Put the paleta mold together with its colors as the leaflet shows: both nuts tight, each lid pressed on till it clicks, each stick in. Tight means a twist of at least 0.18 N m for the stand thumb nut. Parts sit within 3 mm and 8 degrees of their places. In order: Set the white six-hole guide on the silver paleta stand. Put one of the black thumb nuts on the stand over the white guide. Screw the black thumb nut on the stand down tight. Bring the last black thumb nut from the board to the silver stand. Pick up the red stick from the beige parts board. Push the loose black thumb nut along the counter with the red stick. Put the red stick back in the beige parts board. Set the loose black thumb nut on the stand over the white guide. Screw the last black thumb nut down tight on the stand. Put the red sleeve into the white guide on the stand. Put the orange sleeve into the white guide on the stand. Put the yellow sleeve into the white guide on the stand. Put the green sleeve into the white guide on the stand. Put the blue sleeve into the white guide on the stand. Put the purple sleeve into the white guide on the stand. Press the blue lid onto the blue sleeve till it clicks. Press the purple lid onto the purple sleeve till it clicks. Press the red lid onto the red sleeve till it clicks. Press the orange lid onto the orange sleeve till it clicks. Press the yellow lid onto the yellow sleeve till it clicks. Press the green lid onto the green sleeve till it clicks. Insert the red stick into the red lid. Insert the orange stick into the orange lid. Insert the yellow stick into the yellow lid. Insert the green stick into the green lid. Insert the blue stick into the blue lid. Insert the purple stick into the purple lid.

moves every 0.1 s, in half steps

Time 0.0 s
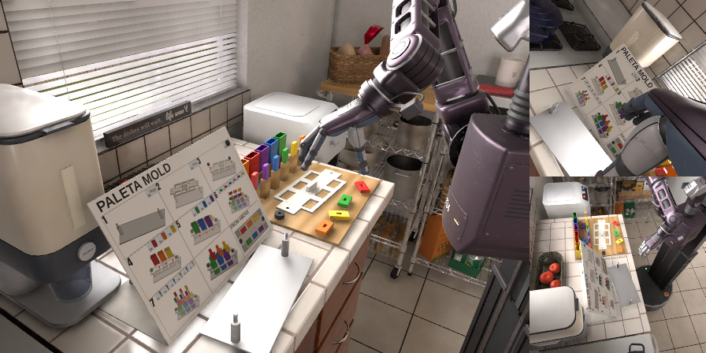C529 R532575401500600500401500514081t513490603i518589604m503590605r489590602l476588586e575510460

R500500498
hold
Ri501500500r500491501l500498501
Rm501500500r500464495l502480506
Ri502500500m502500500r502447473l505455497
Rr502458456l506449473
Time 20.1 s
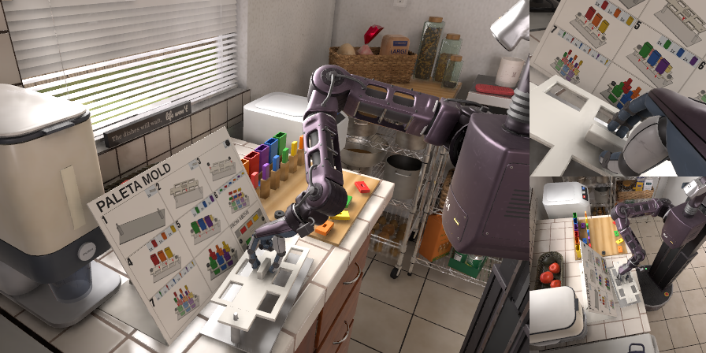C529 R505640414489597478410499543023t512521604i520557606m505557606r492534555l482533550e539563470

R502470499e507472504
R516456512m501500500
R539458534m501498499
R558470558
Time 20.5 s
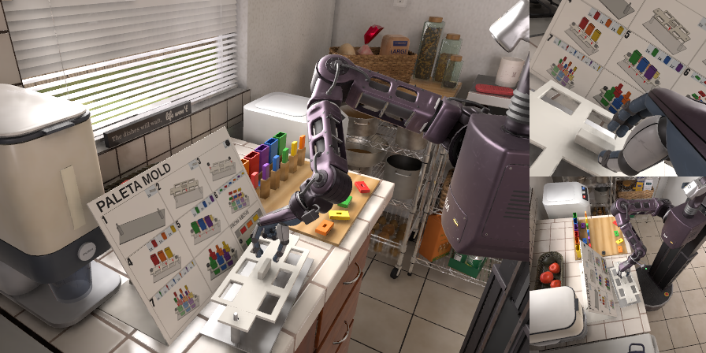C529 R509633417489597478410499543024t513521605i520557606m505559606r492534555l482533550e542557474

R571482571e536482569
R568490566e536484563
R552494548
R531496526
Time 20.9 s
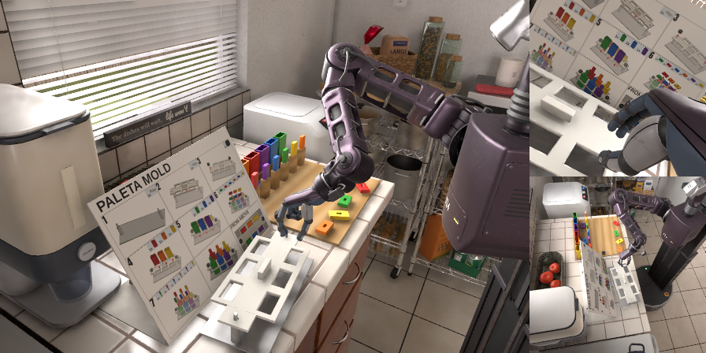C529 R521631430488597478410499543024t513521605i520557606m506558605r492534555l482533550e549554487

R514500510
hold
hold
hold
hold
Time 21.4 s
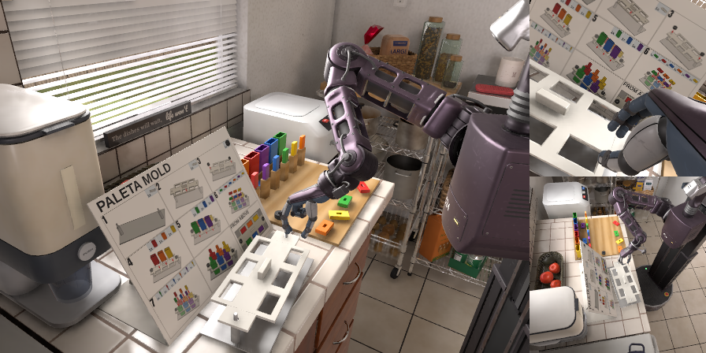C529 R523631432489597478410499543024t513521605i520557606m506558605r492534555l482533550e550554488

B501501501
B505507511
B512518528
B517527542
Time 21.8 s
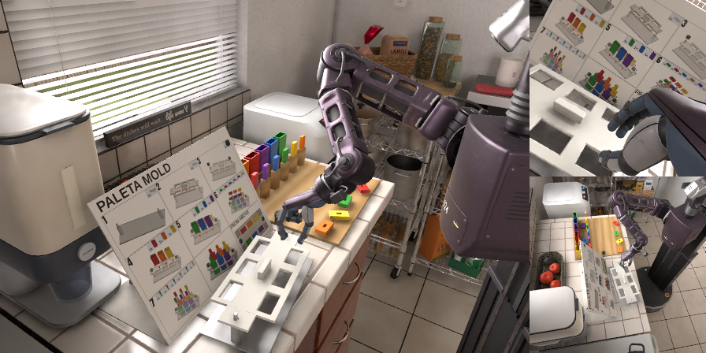C529 R519630422489597477408499538024t513521605i520557606m506558605r492534555l482533550e543554482

B518529544
B515523535
B508511517
hold
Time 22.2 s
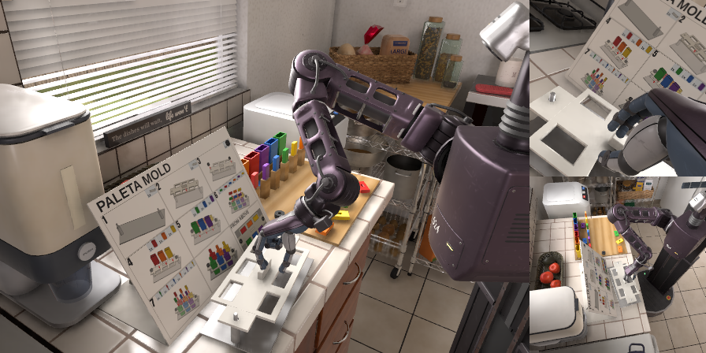C529 R510631404492597478405499530024t513521605i520557606m506558605r492534555l482533550e529554465

hold
hold
hold
hold
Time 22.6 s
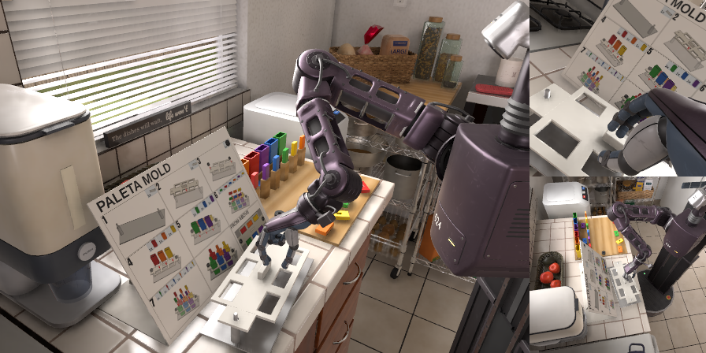C529 R511631406492597477405499531024t513521605i520557606m506558605r492534555l482533550e530554466

hold
hold
R505498520498496485500t500496500i500504500m500504500
R507496539493492469500t500492500i500508500m500508500
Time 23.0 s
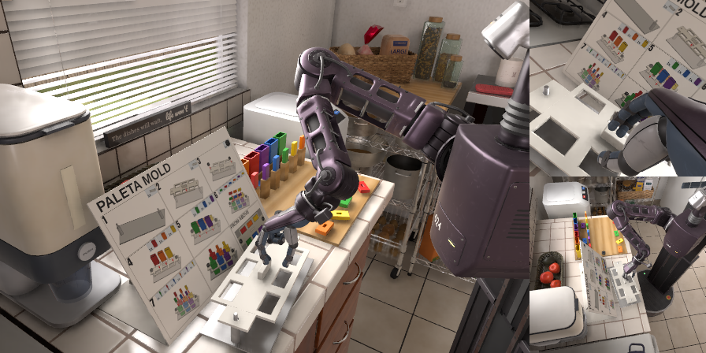C529 R511631408499597476404506529028t513519605i520559606m506560605r492534555l482533550e531553468

R510494550491490463500e557502593
R511494554493490463500e558522591
R513496565494492466500e563534592
R516494576496492468500e570534583
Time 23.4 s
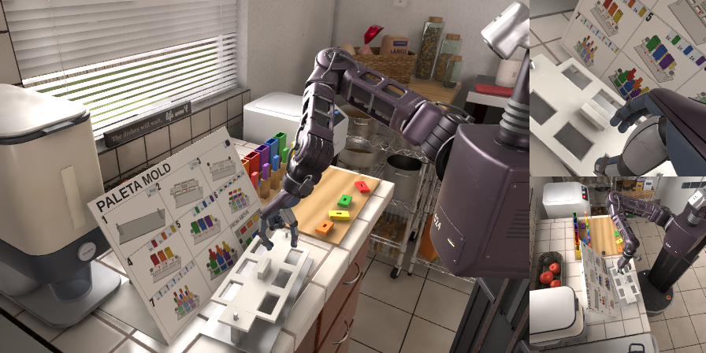C529 R514630421525592471408532522039t513514605i520565606m506566605r492534555l482533550e543556487

R519492589501492478500e578530577
R520492602507494489500e587522571
R519492606512498501500
R515490605515500508500
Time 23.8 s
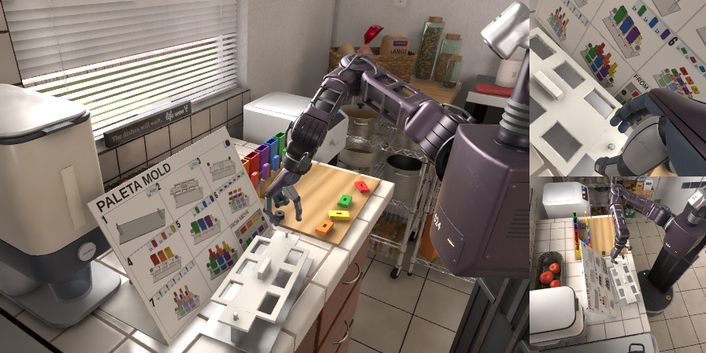C529 R518628442531592476409536521039t513514605i520565606m506566605r492534555l482533550e560562502

R509490605515500514500
R502492606518500519500
R497496604519500523500
R491504601520500526500
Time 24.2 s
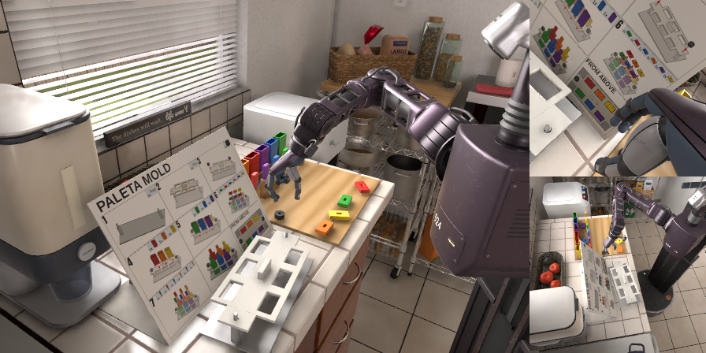C529 R518627465518597486405521524039t513514605i520565606m506566605r492534555l482533550e580571510

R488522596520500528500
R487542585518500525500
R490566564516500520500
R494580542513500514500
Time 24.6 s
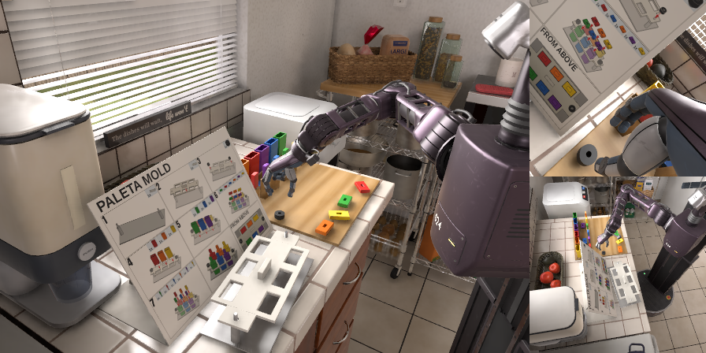C529 R516637481502600497403503526039t513513605i520565606m506566605r492534555l482533550e593580512

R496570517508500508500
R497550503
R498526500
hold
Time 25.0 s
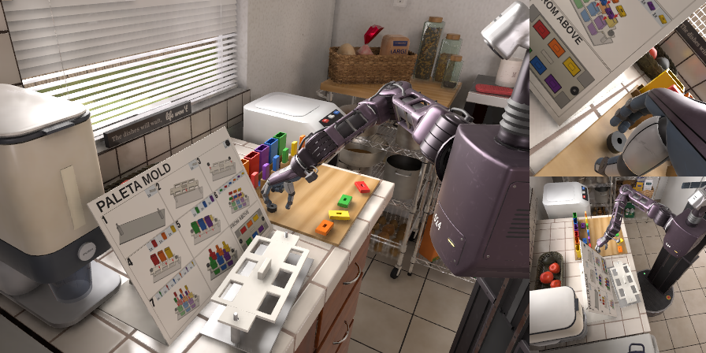C529 R515646483500600499403500526039t513513605i520565606m506566605r492534555l482533550e592581512

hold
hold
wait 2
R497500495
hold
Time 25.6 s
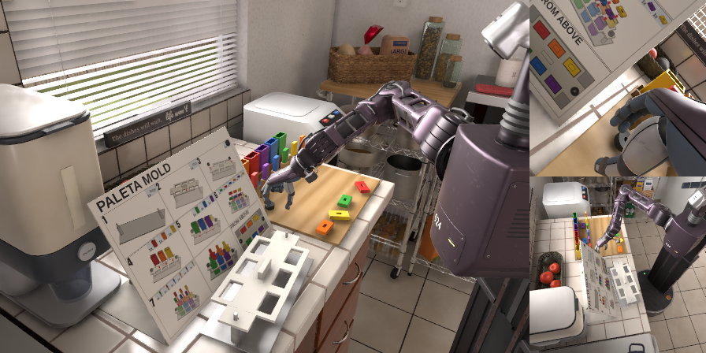C529 R515646483500600499403500525039t513513605i520565606m506566605r492534555l482533550e592580512

hold
hold
R493498513502490500500t500503500i500499500
R483498525502478499500t500508499i500497500m500497500
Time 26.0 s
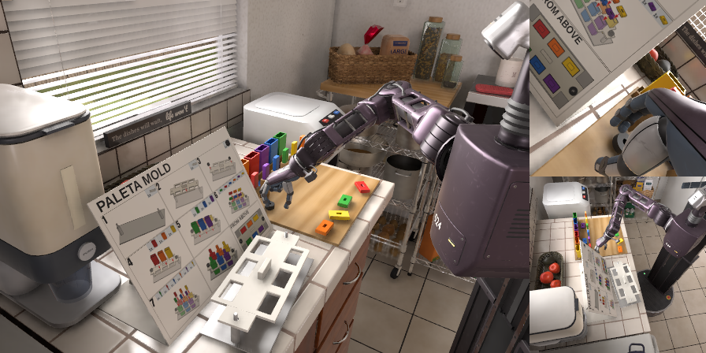C529 R514646484500600500402500521038t513515605i520565606m506566605r492534555l482533550e592580512

R479498536500472498500t500502500
R476500537500470500500
R479498536500474502500
R483498529500482502500
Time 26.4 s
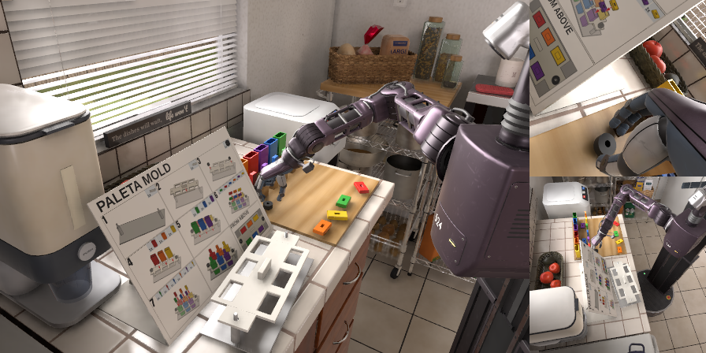C529 R510646491500600500400500502032t513516605i520562606m506560605r492534555l482533550e593581512

R487500519500492500500m499503500
hold
hold
Rm498504501
Rm498505501
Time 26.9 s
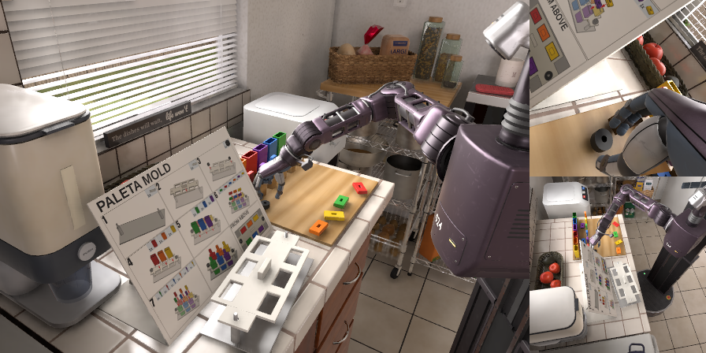C529 R509646493499600500400499499033t513516605i520562606m506561605r492534555l482533550e593581512

R506496500
R523486500
R544472499m499503500
R563458495m501499500
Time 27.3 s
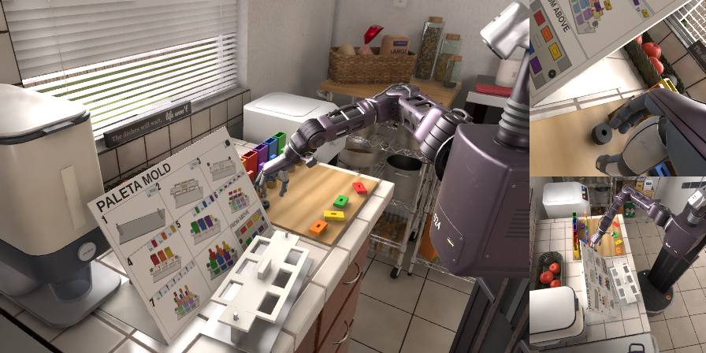C529 R513643494500600500400500500035t513516605i520562606m504565606r492534555l482533550e599583512

R563456495m501498500
R548466498m501497500
R527482499
R511494497
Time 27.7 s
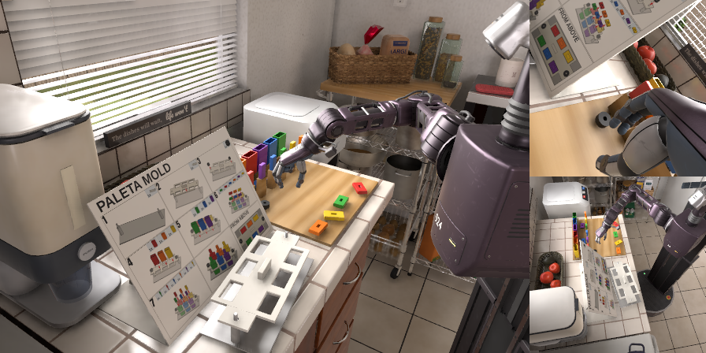C529 R523636493500600500400500500034t513516605i520562606m505563606r492534555l482533550e611587510

hold
hold
hold
B500503496
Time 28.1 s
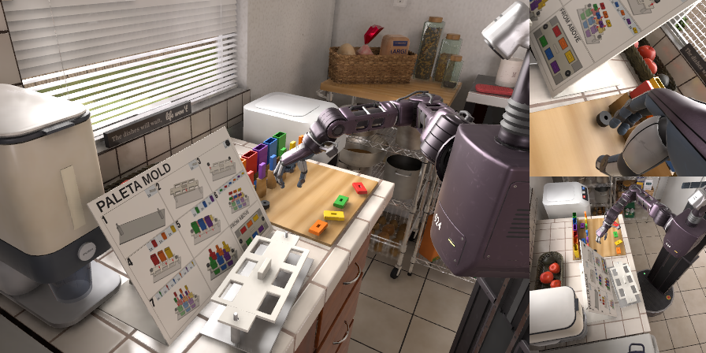C529 R524636493500600500400500500034t513516605i520562606m505563606r492534555l482533550e612587510

B500513483
B501527465
B501539449
R500494490 B502547440
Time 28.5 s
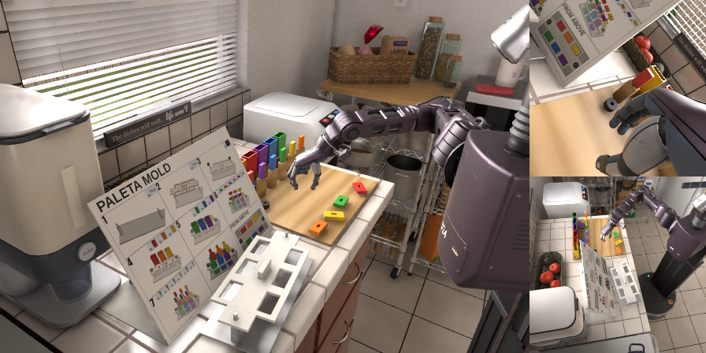C529 R535636490500600500401500511034t513516605i520562606m505563606r492534555l482533550e622587500

B502548439
B502544442
B501535453
B501522470
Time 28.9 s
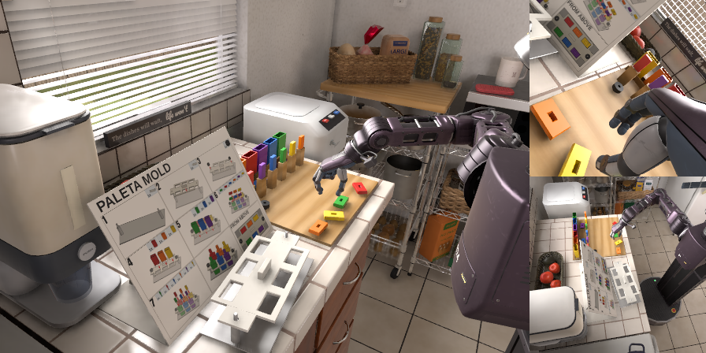C529 R550635483500600500404500527034t513516605i520562606m505563606r492534555l482533550e638587478

hold
hold
hold
hold
